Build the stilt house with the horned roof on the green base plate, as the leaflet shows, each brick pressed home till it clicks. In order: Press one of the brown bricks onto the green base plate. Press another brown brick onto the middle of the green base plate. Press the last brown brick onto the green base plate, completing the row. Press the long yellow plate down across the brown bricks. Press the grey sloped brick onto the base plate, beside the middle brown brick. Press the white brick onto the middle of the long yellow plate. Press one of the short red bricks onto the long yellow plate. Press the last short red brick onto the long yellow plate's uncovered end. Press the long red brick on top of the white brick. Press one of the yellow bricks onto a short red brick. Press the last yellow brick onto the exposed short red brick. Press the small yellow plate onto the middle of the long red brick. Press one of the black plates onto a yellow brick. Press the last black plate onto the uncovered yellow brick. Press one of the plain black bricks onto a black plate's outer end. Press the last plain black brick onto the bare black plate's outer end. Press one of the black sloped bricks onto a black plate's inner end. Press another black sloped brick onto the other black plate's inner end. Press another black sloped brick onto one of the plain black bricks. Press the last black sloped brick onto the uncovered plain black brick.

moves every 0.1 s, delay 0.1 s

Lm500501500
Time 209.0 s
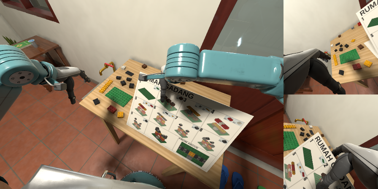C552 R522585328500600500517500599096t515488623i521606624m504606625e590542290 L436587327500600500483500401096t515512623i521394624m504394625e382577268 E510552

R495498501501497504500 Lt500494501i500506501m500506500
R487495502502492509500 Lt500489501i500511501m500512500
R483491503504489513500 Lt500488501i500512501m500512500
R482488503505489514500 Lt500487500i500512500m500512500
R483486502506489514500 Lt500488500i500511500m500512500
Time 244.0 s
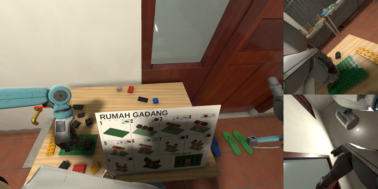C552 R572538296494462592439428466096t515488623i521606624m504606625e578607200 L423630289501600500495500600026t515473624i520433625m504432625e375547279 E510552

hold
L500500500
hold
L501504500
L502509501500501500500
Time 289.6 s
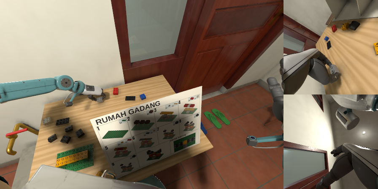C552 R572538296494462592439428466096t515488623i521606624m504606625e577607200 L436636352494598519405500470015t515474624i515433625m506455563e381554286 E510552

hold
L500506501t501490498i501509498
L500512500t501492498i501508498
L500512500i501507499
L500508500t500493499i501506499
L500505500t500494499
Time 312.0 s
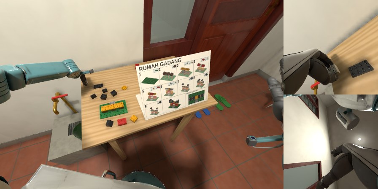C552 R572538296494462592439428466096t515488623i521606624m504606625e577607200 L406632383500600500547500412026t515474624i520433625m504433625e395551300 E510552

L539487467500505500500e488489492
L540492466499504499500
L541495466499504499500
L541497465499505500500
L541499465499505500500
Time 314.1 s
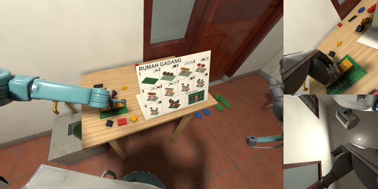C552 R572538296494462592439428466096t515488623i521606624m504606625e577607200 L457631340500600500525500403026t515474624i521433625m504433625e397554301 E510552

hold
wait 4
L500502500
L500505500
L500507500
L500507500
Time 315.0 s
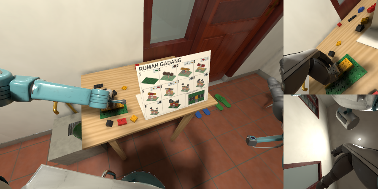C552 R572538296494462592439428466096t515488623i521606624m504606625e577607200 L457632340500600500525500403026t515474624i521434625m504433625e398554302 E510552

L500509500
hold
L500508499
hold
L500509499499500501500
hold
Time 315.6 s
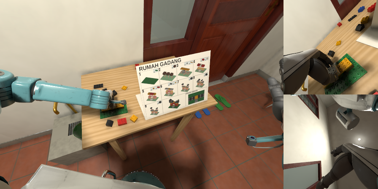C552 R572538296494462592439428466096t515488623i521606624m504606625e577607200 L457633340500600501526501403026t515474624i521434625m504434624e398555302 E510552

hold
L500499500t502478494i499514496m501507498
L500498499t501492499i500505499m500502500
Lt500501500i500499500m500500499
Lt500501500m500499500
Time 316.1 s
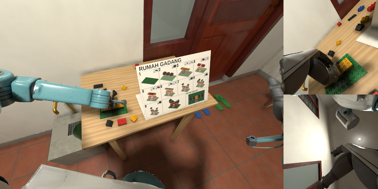C552 R572538296494462592439428466096t515488623i521606624m504606625e577607200 L457633339500600500526500403028t515476624i521433625m504432625e398555301 E510552

Lt500501500i500498500m500498500
L500497500t500502500i500498500m500498500
L501487499t500505500i500494500m500495500
L503477496t500507500i500492500m500493500
L511474484m500494500
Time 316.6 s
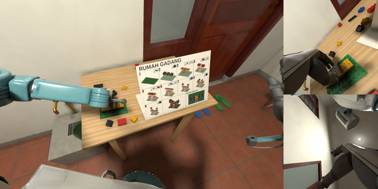C552 R572538296494462592439428466096t515488623i521606624m504606625e577607200 L458628339500600500526500403039t515481624i521427625m504427625e397553301 E510552

L520479471m500496500e510496508
L527487464e519503512
L527496462500499500500e525510512
L523504467t501500500
L518507474
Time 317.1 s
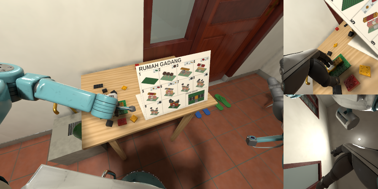C552 R572538296494462592439428466096t515488623i521606624m504606625e577607200 L470622322500600500526501404046t515484624i521423625m504423625e407556306 E510552

L511506485
hold
hold
hold
L500514500
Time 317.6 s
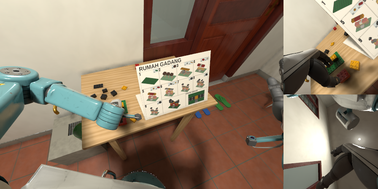C552 R572538296494462592439428466096t515488623i521606624m504606625e577607200 L473624318500600500526500404046t515484624i521423625m504423625e410559307 E510552

L500528500500501500500
L500534500e504514497
L500531500t500497500i500503500m500502500e505512498
L500524500i500502500m500501500
L500517500t500490499i500506500m500503500
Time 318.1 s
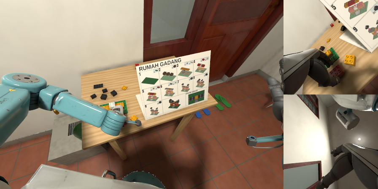C552 R572538296494462592439428466096t515488623i521606624m504606625e577607200 L473638318500600500526500403044t515483624i521425625m504424625e412564306 E510552

L500509500t500499500i500501500m501500500
Lt500493499i500505499m500503500
Lt500502500i500499500m500501500
Lt500499500i500502500m500502500
Lt500498500i500503500m500504500
Li500504500
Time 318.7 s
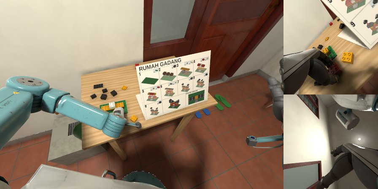C552 R572538296494462592439428466096t515488623i521606624m504606625e577607200 L473641318500600500526500403035t515477624i521429625m504427625e412566305 E510552

Lt500497500i500504500m500504500
Lt500502500i500499500m500504500
Lt500501500i499500500m500499500
Lt500493499i500504499m500501500
Lt501485497i500509498m500503499
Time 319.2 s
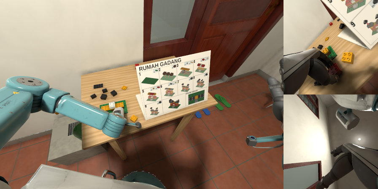C552 R572538296494462592439428466096t515488623i521606624m504606625e577607200 L473641318500600500526500403031t515477624i521431625m504431625e412566305 E510552

Lt501481495i500512497m500506498
Li499512497
Li499513497m500507498
hold
hold
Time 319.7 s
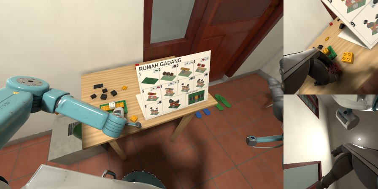C552 R572538296494462592439428466096t515488623i521606624m504606625e577607200 L473641318500600500526500403027t515474624i521433625m504432625e412566305 E510552

L500486501t502479494i500515496m501507498
L499472505t503475492i500517494m501508497
L496464517t503474491i499518494m500509497e490476505
L493465530t503473491i499519494m500510497e487471504
L490473541500499500500e487474502
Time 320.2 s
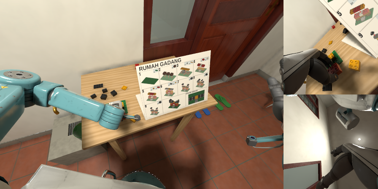C552 R572538296494462592439428466096t515488623i521606624m504606625e577607200 L472629323500600500526500403026t515474624i521433625m504432625e410561306 E510552

L489484545e489481500
L491497539
L493506530
L496507516
hold
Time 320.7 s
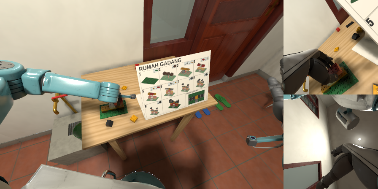C552 R572538296494462592439428466096t515488623i521606624m504606625e577607200 L467625342500600500526500404026t515474624i522434625m504433625e405553306 E510552

hold
Lt504472490
L500502499
L501506499500499500500
L501510499500498500500
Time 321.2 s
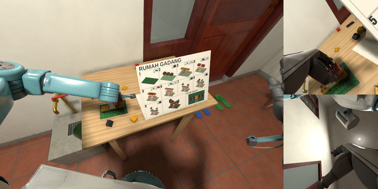C552 R572538296494462592439428466096t515488623i521606624m504606625e577607200 L467626342500600500527500404026t516474624i522434625m504433625e405553306 E510552

L501511500
L500511500
L499508499
L499505500
L499502500
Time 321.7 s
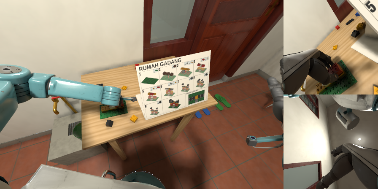C552 R572538296494462592439428466096t515488623i521606624m504606625e577607200 L467631342500600500528500404026t516474624i522434625m504433625e407556306 E510552

hold
hold
L500500500499501500500
L500500500499502500500
hold
hold
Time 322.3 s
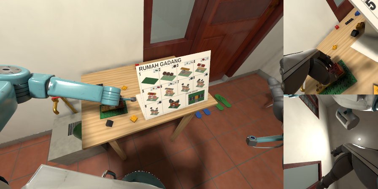C552 R572538296494462592439428466096t515488623i521606624m504606625e577607200 L467631342500600499527500404026t516474624i522434625m504433625e406556306 E510552

hold
L500502500
L500504500
L500506500
L500508500
L500510499
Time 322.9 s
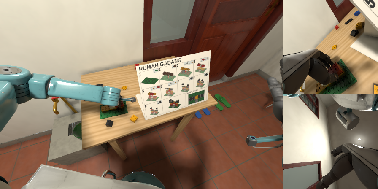C552 R572538296494462592439428466096t515488623i521606624m504606625e577607200 L467632342500600500526500404026t516474624i522434625m504433625e406557306 E510552

L500510499
L499510499
hold
L500510499
L500511499
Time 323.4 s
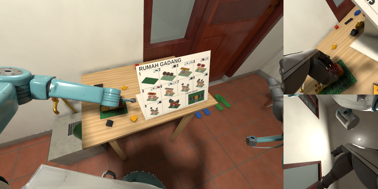C552 R572538296494462592439428466096t515488623i521606624m504606625e577607200 L467633342500600500526500404026t515474624i522434625m504433625e407558306 E510552

hold
L500510499499500500500
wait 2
L500500500t501485497i499509498m500504499
Lt501500500i500501500m500501500
L500501500t500501500i500499500m500499500
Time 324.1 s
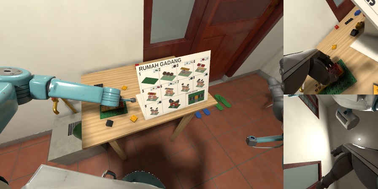C552 R572538296494462592439428466096t515488623i521606624m504606625e577607200 L467633342500600500527500404028t515476624i521434625m504433625e406558306 E510552

Lt500501500i500498500m500498500
L500500499t500501500i500498500m500498500
L500498500500501500500t500502500i500498500m500498500
L499488500501503500500t500508500i500491500m500492500
L497478500501506500500t500507500
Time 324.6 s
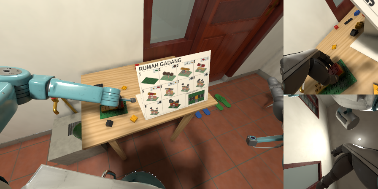C552 R572538296494462592439428466096t515488623i521606624m504606625e577607200 L467632342500600500525500403033t515478624i522430626m504430625e406557306 E510552

L492476500501511501500
L486479501502515501500t500501500
L481484501503516501500
L478487501503516501500e471483481
L476490501502516502500
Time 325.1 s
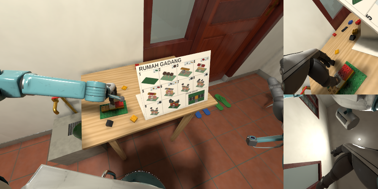C552 R572538296494462592439428466096t515488623i521606624m504606625e577607200 L459621342499600505499505400046t515484624i522422626m504423625e392548299 E510552

L475492501502516502500
L475494501502516502500
L474495501502516502500
L474496501502516502500
L474497502502517502500
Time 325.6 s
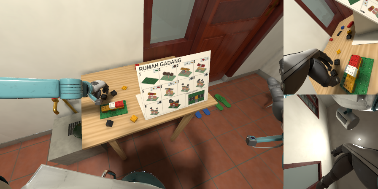C552 R572538296494462592439428466096t515488623i521606624m504606625e577607200 L446617343497600509470508405046t515484624i522422626m504423625e379543285 E510552

L474499502502517503500
L474499502502516503500
L473500501502516503500
L474500501502516503500
L474501501502516503500
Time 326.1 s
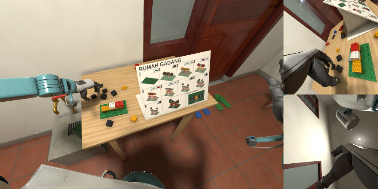C552 R572538296494462592439428466096t515488623i521606624m504606625e577607200 L432617344495599514442509419046t515484624i522422626m504423625e372540273 E510552

L474501502502516504500
L473501502502516504500
L473502501501517504500
L474503501501517504500
L475503501502517505500
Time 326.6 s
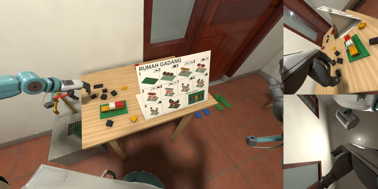C552 R572538296494462592439428466096t515488623i521606624m504606625e577607200 L419617345494598518422507437046t515484624i522422626m504423625e369539268 E510552

L475504501502516505500
L475505501502516504500
L475507502501517504500
L478508502501516505500
L487505501501510503500
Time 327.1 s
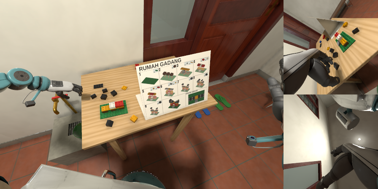C552 R572538296494462592439428466096t515488623i521606624m504606625e577607200 L405620346493597523407502463046t515484624i522422626m504423625e369540267 E510552

L495502500
hold
hold
hold
B505498498
B514495494
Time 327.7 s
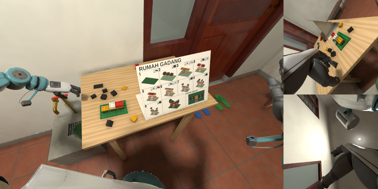C552 R572538296494462592439428466096t515488623i521606624m504606625e578607200 L403621346492597524405500468046t515484624i522422626m504423625e370540269 E510552

B524492490
B534489486
B542486483
B549484480
B554481477
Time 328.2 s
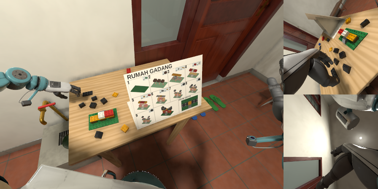C552 R572538296494462592439428466096t515488623i521606624m504606625e576607198 L403621346492597524405500468046t515484624i522422626m504423625e368540265 E510552

B558480475
B561479475
B562478474
B561478474
B559479475
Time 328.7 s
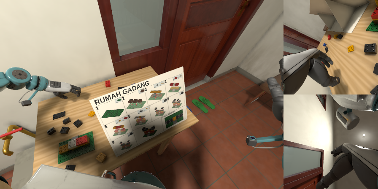C552 R572538296494462592439428466096t515488623i521606624m504606625e577607200 L403621346492597524405500468046t515484624i522422626m504423625e370540268 E510552

B556481477
B551483479
B544485481
B536488485
B527491488
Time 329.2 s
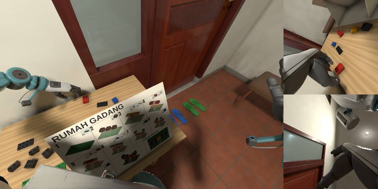C552 R572538296494462592439428466096t515488623i521606624m504606625e576607198 L403621346492597524405500468046t515484624i522422626m504423625e368540265 E510552

B518494492
B509497496
hold
hold
hold
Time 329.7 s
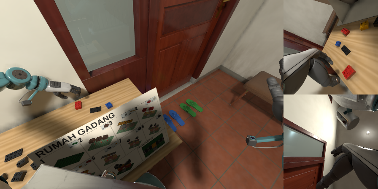C552 R572538296494462592439428466096t515488623i521606624m504606625e577607200 L403621346492597524405500468046t515484624i522422626m504423625e370540269 E510552

hold
hold
E512500
E536500
E562500
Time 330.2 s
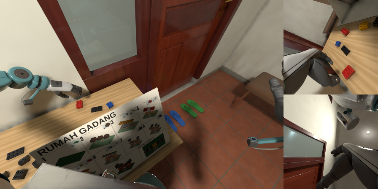C552 R573538294496462592439428468096t515488623i521606624m504606625e576607198 L406621348493597524404500471046t515484624i522422626m504423625e371540272 E511552

E572500
E560500
hold
hold
hold
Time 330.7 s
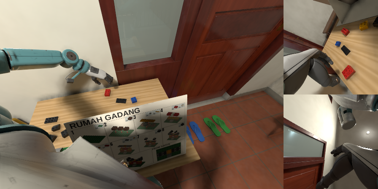C552 R588538270523462589432428487096t515488623i521606624m504606625e563607177 L444621371500597525400500500046t515484624i522422626m504423625e388540308 E528552

hold
hold
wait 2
L501506497
L501510495
L501508496500501500500
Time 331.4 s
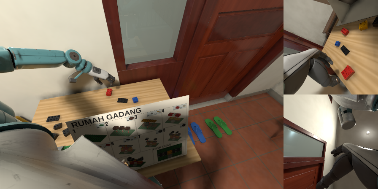C552 R588538269524462589432428488096t515488623i521606624m504606625e562607176 L446623370500597525400500501046t515484624i522422626m504423625e389540309 E529552

L500503499
hold
hold
L500513500
L500527500
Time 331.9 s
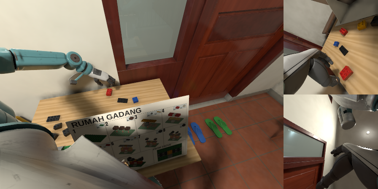C552 R588538269524462589432428488096t515488623i521606624m504606625e562607176 L446624370501597525400500502046t515484624i522422626m504423625e389541310 E529552

L500533500500499501500
L500531500t500497500i500503500m500503500
L500524500t500496500i499502500m500501500
L500517500t501490499i499506499m500503499
L500509500t500499500i500501500m500501500
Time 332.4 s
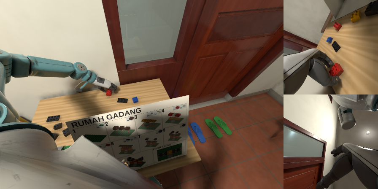C552 R588538269524462589432428488096t515488623i521606624m504606625e562607176 L446640370500597525400500501039t515479624i521425625m504425625e394547314 E529552

Lt500494499i500505499m500503500
Lt499503500i500500501m500501500
Lt500500501i500502500m500502500
Lt500498500i500504500m500504500
Li500506500
Lt500495500m500504500
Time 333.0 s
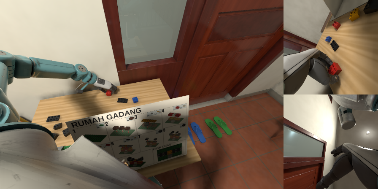C552 R588538269524462589432428488096t515488623i521606624m504606625e562607176 L446641370500597525400500501032t515476624i521430625m504429625e395547315 E529552

Lt500501500i500499500m500504500
Lt500498500i500503499m500501500
Lt501490498i500508498m500502499
Lt501482495i500512497m500503498
Lt501481495i499512497m500505499
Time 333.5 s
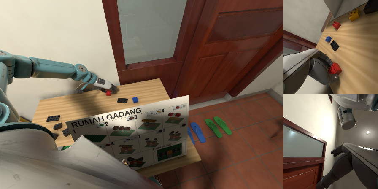C552 R588538269524462589432428488096t515488623i521606624m504606625e562607176 L446641370500597525400500501028t515475624i521433625m504432625e395547315 E529552

Lt502481495i499513497m500506499
hold
Lm500506498
Lt502482495
L500498500t502480494i500514496
L504489499500503500500t503474491i500518494m500508497
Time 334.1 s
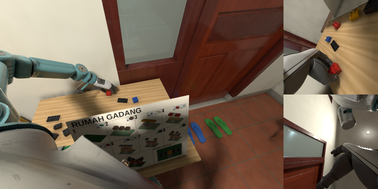C552 R588538269524462589432428488096t515488623i521606624m504606625e562607176 L446641370500597525400500501027t515474624i521433626m504432625e395547315 E529552

L510478497499506500500t503473491
L518473494498510501500t503472490i499520493m501510496
L523473492498513501500
L525474490498515501500m500509497
L525474488498515501500
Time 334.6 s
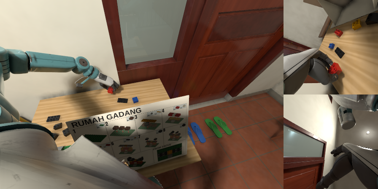C552 R588538269524462589432428488096t515488623i521606624m504606625e562607176 L453630368502597523401499515026t515474624i522434625m505432625e394544315 E529552

L525474486498515501500
L524475484498515501500
L523476482498516501500
L522476480498516501500
L520478477498515500500
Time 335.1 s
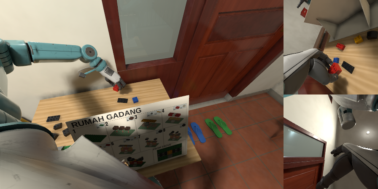C552 R588538269524462589432428488096t515488623i521606624m504606625e562607176 L467616358507598519411498545026t515474624i522434625m504432625e397540318 E529552

L518479474498515500500e503492503
L515481471498515500500e502492502
L512484468499516500500e500494500
L506488466499516500500
L501490464499515500500
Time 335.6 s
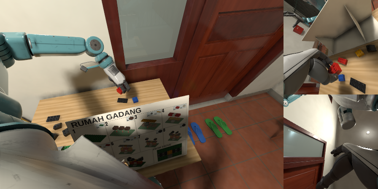C552 R588538269524462589432428488096t515488623i521606624m504606625e562607176 L475606343511598514427498568026t515474624i522434625m504432625e397537318 E529552

L495494464498515499500
L490498465499515499500
L483502467499515499500
L478504469499516499500
L474507473499516499500
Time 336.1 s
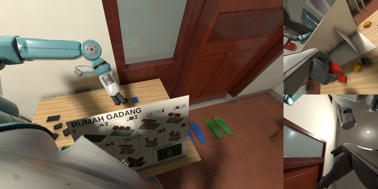C552 R588538269524462589432428488096t515488623i521606624m504606625e562607176 L471604326515598510446500584026t515474624i522434625m504432625e393537314 E529552

L471509478499515499500
L468511483500515499500
L466512487500515499500
L464511491500516499500
L463511495500516499500
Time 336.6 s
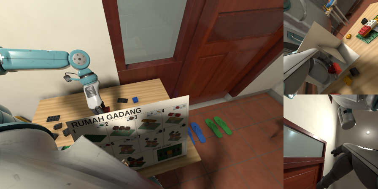C552 R588538269524462589432428488096t515488623i521606624m504606625e562607176 L455609315520598505472501596026t515474624i522434625m504432625e385539304 E529552

L463511499501515499500
L463512502501515499500
L465511504501515498500
L469509506501513498500t504472490i498520493m501510497
L481505504500508499500
